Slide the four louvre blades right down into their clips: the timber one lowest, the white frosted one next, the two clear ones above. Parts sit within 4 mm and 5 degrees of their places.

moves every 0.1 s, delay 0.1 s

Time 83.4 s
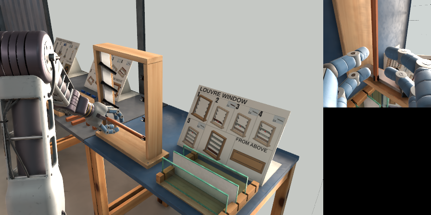C524 R454624489555563555544423545023t519481647i518520647m482519647r482481646e431530374

R537486461495500505500
R539488464493501506500
R538490469492501507500
R536492473492501508500
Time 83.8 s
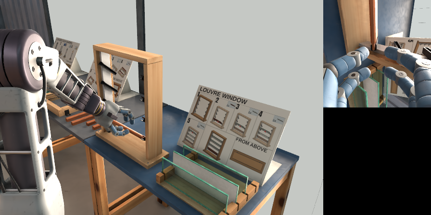C524 R469618472550571550550430551022t519481647i518519646m482519647r482481646e433528357

R534493476492500508500
R533493478491500508500
R534494478490501508500
R538495478489501510500
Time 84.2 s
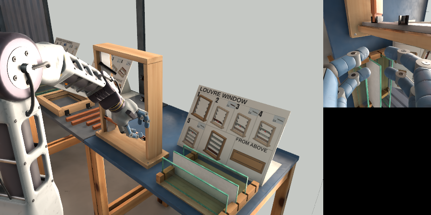C524 R483616462540582541558443558022t519481647i518519646m482519647r482481646e433528353

R543495477488500511500
R548495477487500512500
R551496477486500513500
R553497478486500513500
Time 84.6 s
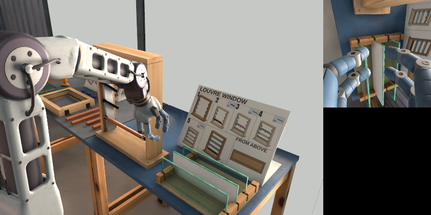C524 R503614451523594523567467567022t519481647i518519646m482519647r482481646e438528361

R554498480487500512500
R555500482488500511500
R555504483489500510500
R549513485491501507500
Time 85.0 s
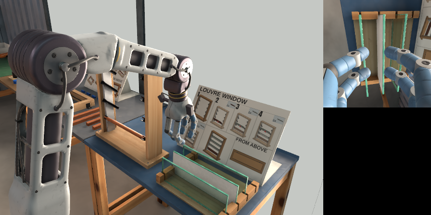C524 R523613443508599509570488571022t519481647i518519646m482519647r482481646e454532374

R541523488493501505500
R527533492496500503500
R515538495497500502500
R506529497
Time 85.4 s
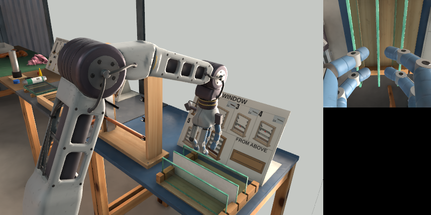C524 R538626438500600500571500571022t519481647i518519646m482519647r482481646e467537381

R502518499
R500507500
hold
hold
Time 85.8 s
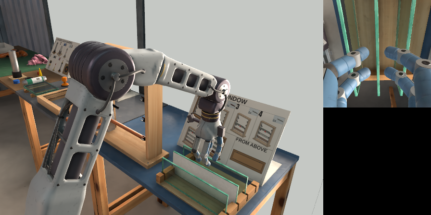C524 R538631438500600500571500571022t519481647i518519646m482519647r482481646e468538382

R500507500
R500516500
R500526500
R500529501
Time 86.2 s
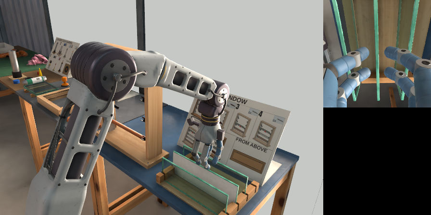C524 R538636438500600500571500571022t519481647i518519646m482519647r482481646e470539383

R499526501
R499518500
R500509499
hold
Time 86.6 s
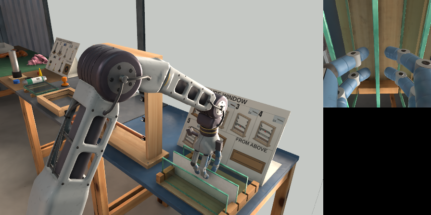C524 R538645438500600500571500571022t519481647i518519646m482519647r482481646e472541385

R500500500
hold
Rt500502500i500499500m500498500r500501500
Rt500506500i500495500m500495500r500504500
R500501500
Rt500506500i500495500m500495500r500504500
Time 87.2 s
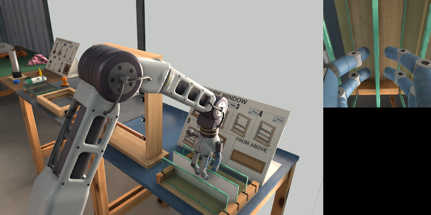C524 R538645438500600500571500571016t519484647i518517647m482516647r482483646e472541385

Rt500506500i500495500m500495500r500504500
Rt500506500i500495500m500495500r500504500
Rt500506500i500495500m500495500r500504500
Rt500505500i500495500m500495500r500504501
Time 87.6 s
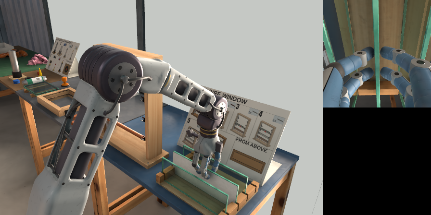C524 R538645438500600500571500571004t519491647i518511647m482511647r482487646e472541385

Rt500501499i500500499m500499499r500504500
Ri500500499m500500499r500505500
Rr500506499
Rt500509497i500490497m500489496r500508497
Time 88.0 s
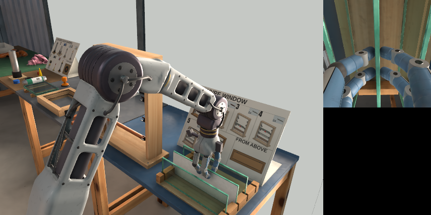C524 R538645438500600500571500571004t519491647i518511647m482511647r482491647e472541385

Rt500520491i500473487m500473486r500523487
Rt500528483i500461474m500460473r500536474
R500498500t500530480i500459470m500458470r500538471
R500491500
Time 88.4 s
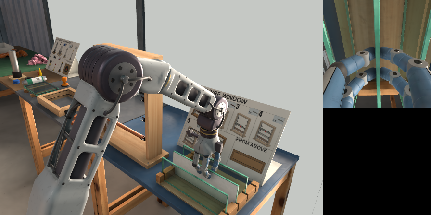C524 R538645438500600500571500571000t519494647i518509646m482509646r482493646e472541385

R500481500
R500468500
R499458500
R493448501502500499500
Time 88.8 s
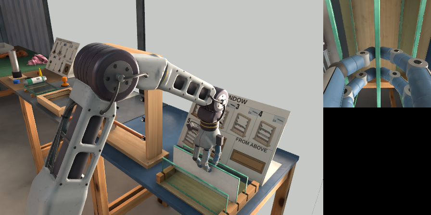C524 R538634438501600500571500571000t519494646i518509646m482508646r482493646e469538382

R484446500503500498500
R469452500504500496500
R457463500506500494500
R448475500508500493500
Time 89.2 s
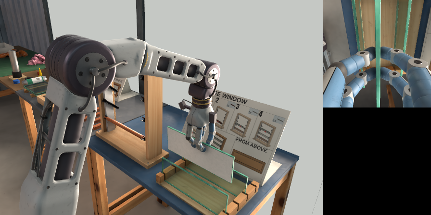C524 R524613438508599507570489570000t519494646i518509646m482508646r482493646e454532373

R444483500509500492500
R442488504510500490500
R441488507511500489500
R442489512512500489500
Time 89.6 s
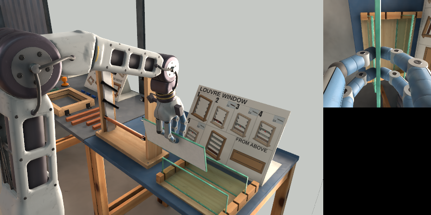C524 R503609440521596519568472568000t519494646i518509646m482508646r482493646e434528355

R444490516513500489500
R446490520513500488500
R448490523513499488500
R452490527513499489500
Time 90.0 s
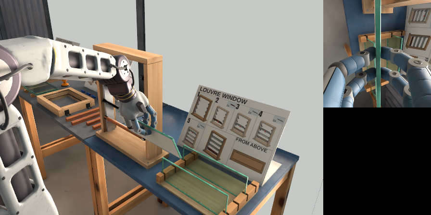C524 R481605449537586535561449561000t519494646i518509646m482508646r482493646e428529340

R455491530512500490500
R457492533511500490500
R458492537511500490500
R459491540511499491500
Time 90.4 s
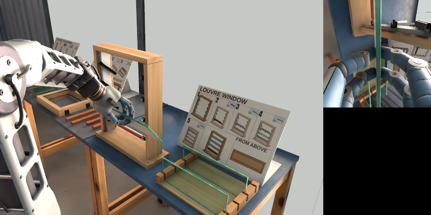C524 R464601463550573547551431551000t519494646i518509646m482508646r482493646e433529343

R460491542510499492500
R461491542508500493500
R462492542506500494500
R468495539504500496500
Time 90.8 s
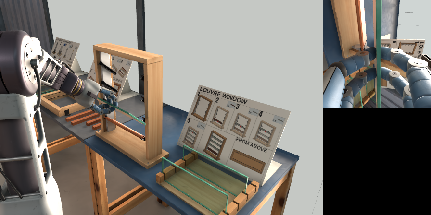C524 R448598480557562555544421543000t519494646i518509646m482508646r482493646e432528359

R477499535
R491505527
R502509519502499500500
R506508511
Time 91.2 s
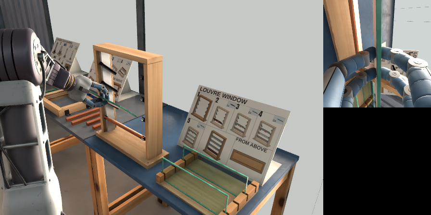C524 R443599493558560556542420542000t519494646i518509646m482508646r482493646e428530372

R505505505
R503502502
R501500500
hold
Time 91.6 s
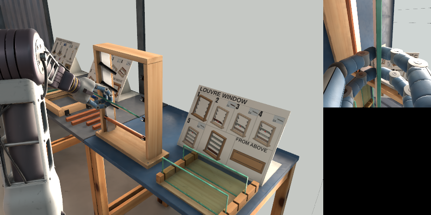C524 R444601494557559556542419542000t519494646i518509646m482508646r482493646e428530373

hold
R502503502501500499500
R505507505502499498500
R506509506501499498500t500529481i500459469m500460471
